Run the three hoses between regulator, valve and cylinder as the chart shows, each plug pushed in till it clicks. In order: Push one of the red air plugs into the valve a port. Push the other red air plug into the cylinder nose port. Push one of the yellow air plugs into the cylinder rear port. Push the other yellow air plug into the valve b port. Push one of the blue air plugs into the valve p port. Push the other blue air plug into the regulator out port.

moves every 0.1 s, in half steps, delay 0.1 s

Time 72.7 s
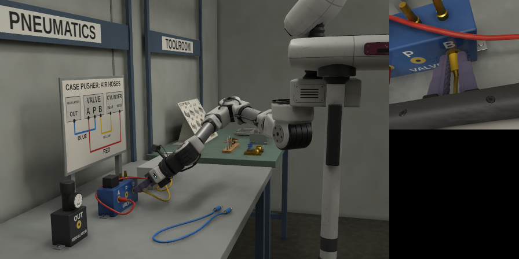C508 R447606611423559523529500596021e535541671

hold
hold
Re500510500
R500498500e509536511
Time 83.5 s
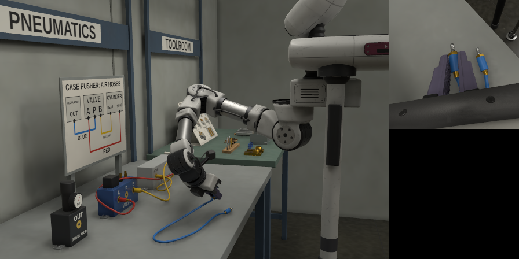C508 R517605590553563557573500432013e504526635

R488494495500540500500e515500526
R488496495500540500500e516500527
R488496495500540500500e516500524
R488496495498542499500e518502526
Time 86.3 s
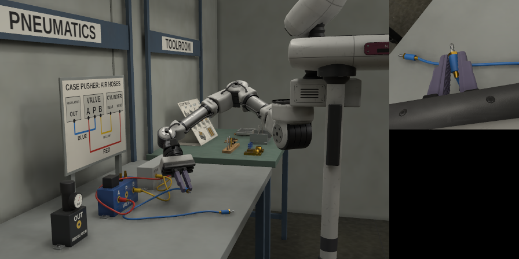C508 R492599583528563427407500464013e545527672

R476496500499540502500e539500515
R476498500499540502500
R476500500500540500500
R475500502500540500500
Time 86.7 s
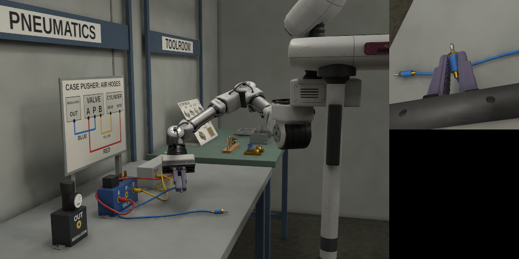C508 R487598583506563422400500492013e552526675

R476500503500542500500
R476500503500542500500
R476500503500540500500
R475500505500540500500
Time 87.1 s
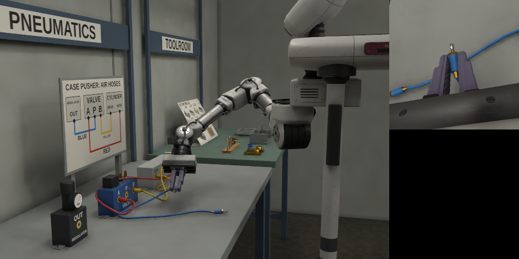C508 R482598584484563424402500521013e557521675

R476500506500540500500
R478500505500540500500
R478500505500540500500
R478500505500540500500
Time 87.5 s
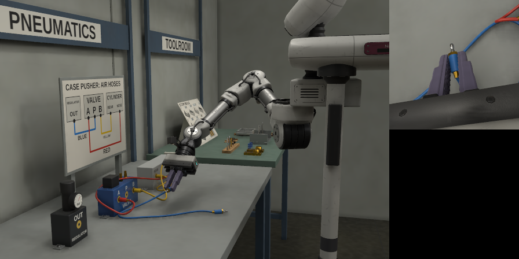C508 R477599585463563432412500548013e559513671

R479500506500534500500
R486500504500526500500
R490498502499518502500
R493500502500514500500e498496496
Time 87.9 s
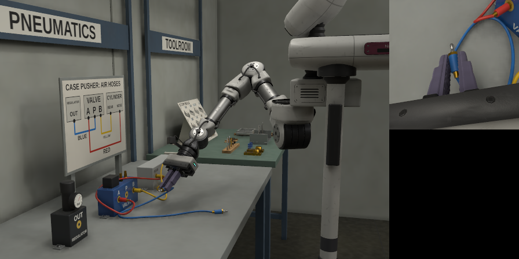C508 R473599586449563442425500566013e557507667

R493502505501514498500
R493502505501516498500
R488502505500524500500
R481500507500534500500
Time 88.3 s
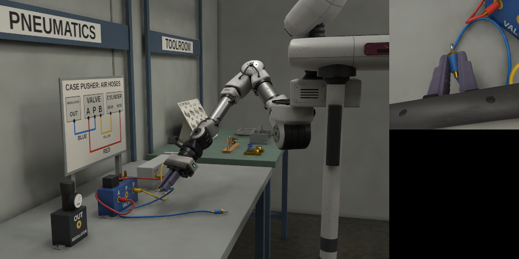C508 R472599587443563447432500574013e556507667

R479500509500540500500e484520507
R479498509500542500500e481538516
R481500510500540500500e478558523
R481500510500540500500e471570525
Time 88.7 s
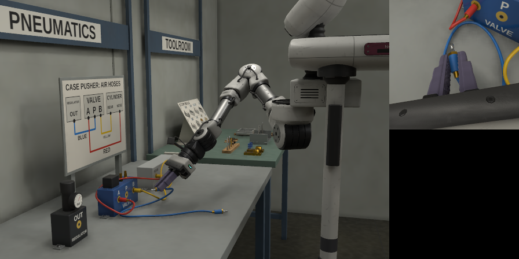C508 R467599588430563465456500590013e552514670

R481500510500540500500e466584524
R481500510500542500500e456574512
R482502511500542500500e447548497
R484500510500542500500
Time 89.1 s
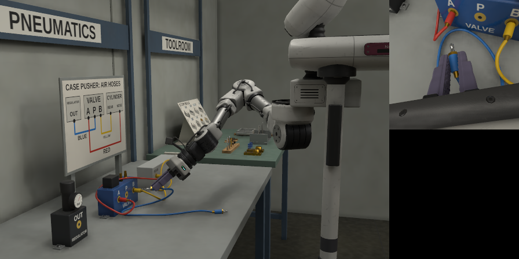C508 R463599590424563486483501598013e544528672

R484500510502540501500
R482500511502540501500
R482504511500538500500
R480506511500536500500
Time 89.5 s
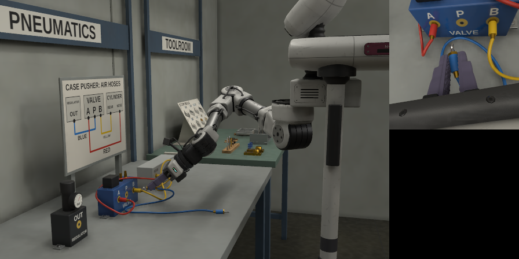C508 R460599592422563508511500599013e531532667

R472514511501528498500
R465522513501520498500
R463526513500510500500
R468524510
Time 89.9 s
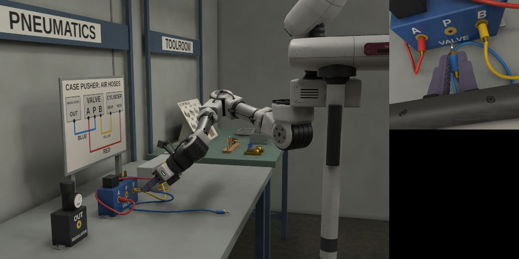C508 R454602595426563523529500596013e523536662

R481514507
R493506502
hold
hold
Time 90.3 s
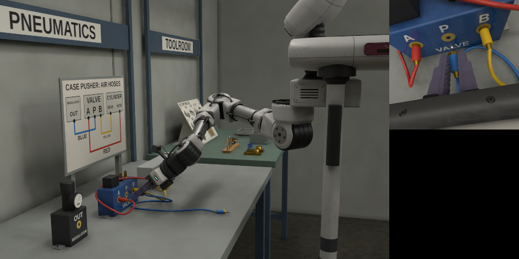C508 R451605596425563523529500596013e523537662

hold
hold
R494504498
R489508498
R484508500
